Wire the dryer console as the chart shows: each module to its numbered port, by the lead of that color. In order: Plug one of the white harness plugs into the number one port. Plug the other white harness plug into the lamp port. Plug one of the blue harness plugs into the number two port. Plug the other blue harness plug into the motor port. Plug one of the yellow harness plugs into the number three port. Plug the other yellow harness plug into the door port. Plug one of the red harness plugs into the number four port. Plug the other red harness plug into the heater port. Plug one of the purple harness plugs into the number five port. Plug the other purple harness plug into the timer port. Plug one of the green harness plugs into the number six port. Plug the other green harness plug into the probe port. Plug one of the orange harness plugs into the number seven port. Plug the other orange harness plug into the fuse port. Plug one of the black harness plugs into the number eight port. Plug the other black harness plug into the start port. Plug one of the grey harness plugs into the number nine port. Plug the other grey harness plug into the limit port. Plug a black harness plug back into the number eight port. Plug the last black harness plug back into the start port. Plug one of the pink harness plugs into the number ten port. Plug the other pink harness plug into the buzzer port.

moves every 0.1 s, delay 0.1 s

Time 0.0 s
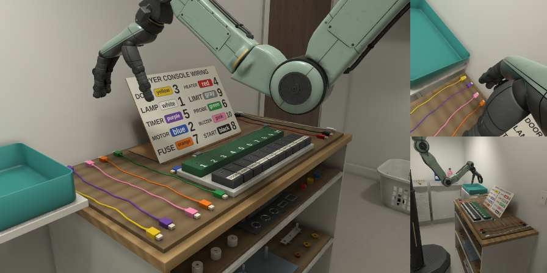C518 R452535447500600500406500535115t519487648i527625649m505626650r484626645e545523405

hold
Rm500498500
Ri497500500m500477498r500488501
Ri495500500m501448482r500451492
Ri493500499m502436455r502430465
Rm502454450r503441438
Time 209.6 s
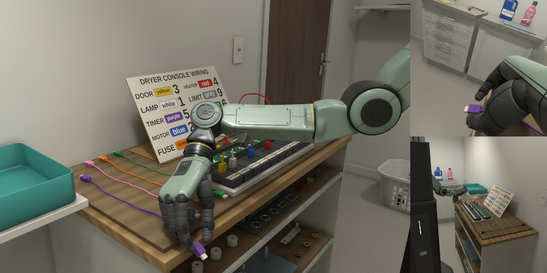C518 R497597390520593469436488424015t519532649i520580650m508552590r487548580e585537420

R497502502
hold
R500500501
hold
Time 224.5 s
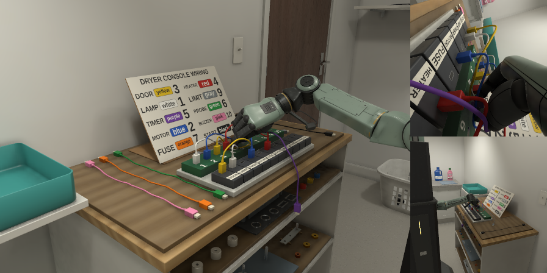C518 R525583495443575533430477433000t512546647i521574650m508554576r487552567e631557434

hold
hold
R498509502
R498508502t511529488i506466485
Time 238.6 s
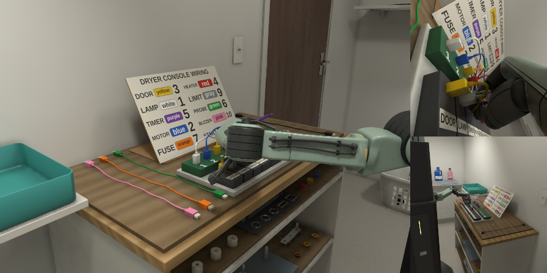C518 R525581462539570560455458579000t511549646i523571650m508554576r487551567e605551408

R503512501501500500500
R503513501501500500500
R504514501501500500500
R504516502502500500500
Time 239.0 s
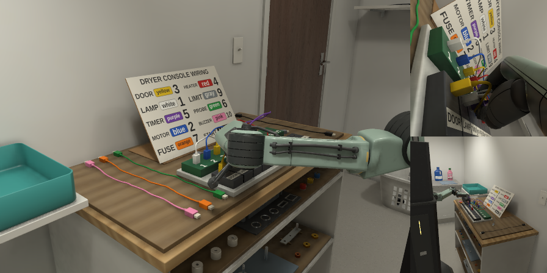C518 R524582462538569562456455578000t508552645i524571651m508554576r487551567e605551407

R505516502501500500500
R505514503500500499500
Rt516522491
R505513503
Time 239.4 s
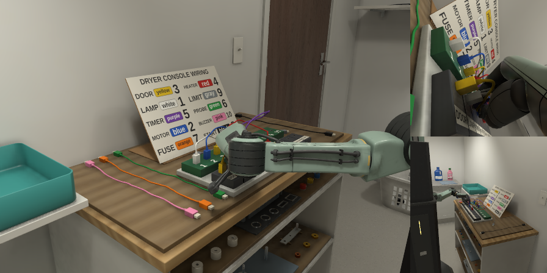C518 R524584461537567564457451576000t506555643i524572651m508554576r487551567e605551407

hold
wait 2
R505513504
R505514504499500499500
R505514503
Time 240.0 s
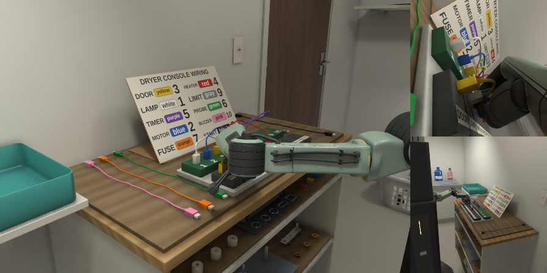C518 R524584461537567564457451576000t506556643i524572651m508554576r487551567e605551407

hold
hold
R505514504
hold
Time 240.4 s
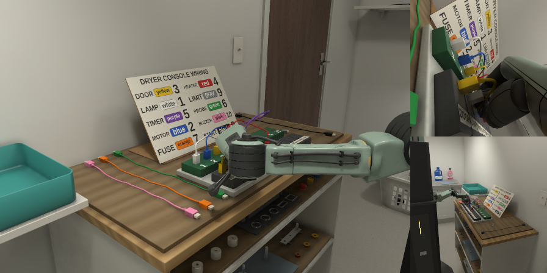C518 R524584461536567565457450575000t505557642i524572651m508554576r487551567e605551407

R505515504
hold
R505515504
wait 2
R502507502499500499500t515517494i503467485m500500501r500500501
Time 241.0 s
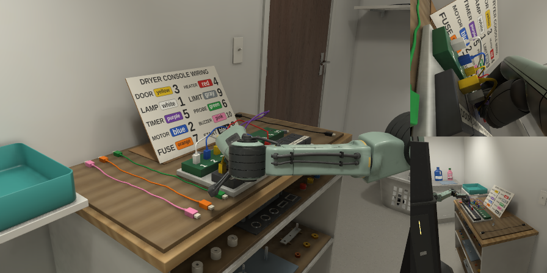C518 R524585461536567565457450575000t505557642i524572651m508554576r487551567e605551407

R500500500500500500500t511504500i501481493m500501504r500498505
R500499500t508488504i499496498m500499510r500497508
R500500500498500499500t507484505i498503500m500498511r500499507
R500497501493499497500t510484505i498504500m499499509r500499507
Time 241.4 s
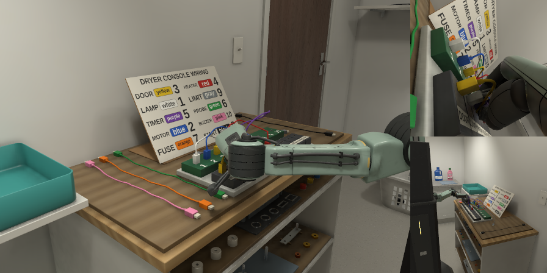C518 R524584461536567565458450575000t507549645i523572650m508553583r487549573e606551407

R501493502488497496500t513485504i498503500r500500506
R501491504482493494500t516486503i498501499m500500502
R501488505477488491500t515488503r500500502
R502487505477484491500i500499500
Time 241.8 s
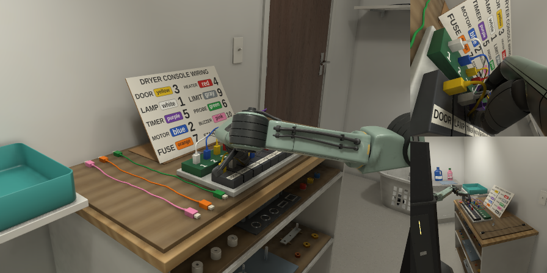C518 R524581462538576553448470580008t520537648i521575650m508553589r487549580e607552409

R502486504480482492500t505496501
R501488503486483494500t495504499r500500499
R501492502491487497500t493507499
R501496501495493498500t493507499
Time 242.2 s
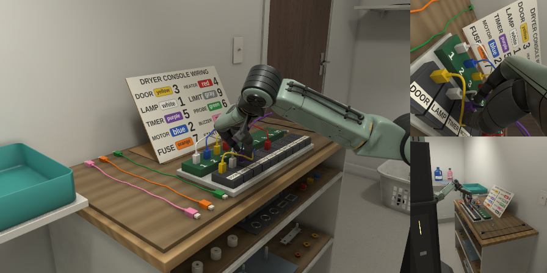C518 R525576463535584541427497568011t524533649i521574650m508552589r487548580e610553413

hold
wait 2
Ri500499500
Rt500503500i501496500
Rt500505500i501495500
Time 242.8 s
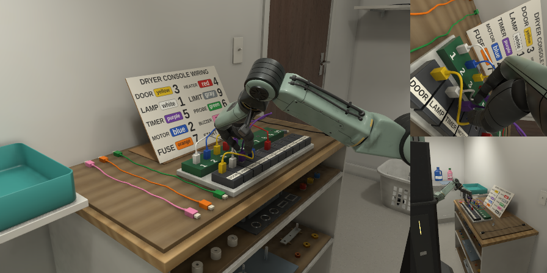C518 R525575463535585540424500566006t520538649i521574650m508552589r487548580e611553414

Rt500505500i501495500
Rt500505500i500495500
Rt500505500i500495500
Rt500505500i500499500
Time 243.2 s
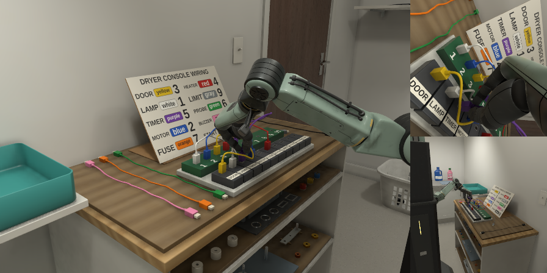C518 R525575463535585540425500566000t520544649i522568651m508552589r487548580e611553414

Rt500502499i501497499
Rt501515495i503483494m500500498r500500498
Rt503527489i505471488m500500496r500500496
Rt504534485i507465483
